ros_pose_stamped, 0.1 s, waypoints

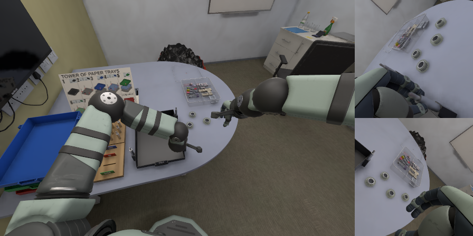R 503 -99 309, 0 0 -100, 100 10 0, 30, tips 13 18 105, 20 60 105, 5 61 105, -9 34 55. L 509 51 101, 9 -5 -99, -99 -8 -9, 5, tips 12 -31 104, 21 -52 106, 5 -45 105, -8 -36 47. Base. Camera 132 14 708, 65 12 -75, 19 -98 0
right_pose: {position: {x: 0.5031, y: -0.0994, z: 0.3090}, orientation: {x: 0.671, y: 0.741, z: -0.002, w: 0.001}}
right_gripper: {position: 0.0298}
right_thumb: {thumb_x: 0.0127, thumb_y: 0.0180, thumb_z: 0.1045}
right_index: {index_x: 0.0195, index_y: 0.0602, index_z: 0.1052}
right_middle: {middle_x: 0.0051, middle_y: 0.0605, middle_z: 0.1053}
right_ring: {ring_x: -0.0086, ring_y: 0.0342, ring_z: 0.0553}
left_pose: {position: {x: 0.5087, y: 0.0506, z: 0.1008}, orientation: {x: -0.733, y: 0.678, z: -0.050, w: 0.015}}
left_gripper: {position: 0.0047}
left_thumb: {thumb_x: 0.0123, thumb_y: -0.0313, thumb_z: 0.1040}
left_index: {index_x: 0.0205, index_y: -0.0519, index_z: 0.1059}
left_middle: {middle_x: 0.0055, middle_y: -0.0455, middle_z: 0.1049}
left_ring: {ring_x: -0.0083, ring_y: -0.0360, ring_z: 0.0472}
base: {forward: 0.0000, left: 0.0000, turn_left: 0.000}

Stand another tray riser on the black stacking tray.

right_pose: {position: {x: 0.5031, y: -0.0990, z: 0.3090}, orientation: {x: 0.676, y: 0.737, z: -0.002, w: 0.000}}
right_gripper: {position: 0.0301}
right_thumb: {thumb_x: 0.0128, thumb_y: 0.0178, thumb_z: 0.1045}
right_index: {index_x: 0.0196, index_y: 0.0604, index_z: 0.1049}
right_middle: {middle_x: 0.0051, middle_y: 0.0607, middle_z: 0.1053}
right_ring: {ring_x: -0.0086, ring_y: 0.0344, ring_z: 0.0555}
left_pose: {position: {x: 0.5086, y: 0.0504, z: 0.1011}, orientation: {x: -0.733, y: 0.678, z: -0.045, w: 0.011}}
left_gripper: {position: 0.0086}
left_thumb: {thumb_x: 0.0121, thumb_y: -0.0297, thumb_z: 0.1042}
left_index: {index_x: 0.0210, index_y: -0.0535, index_z: 0.1061}
left_middle: {middle_x: 0.0055, middle_y: -0.0476, middle_z: 0.1049}
left_ring: {ring_x: -0.0082, ring_y: -0.0352, ring_z: 0.0471}
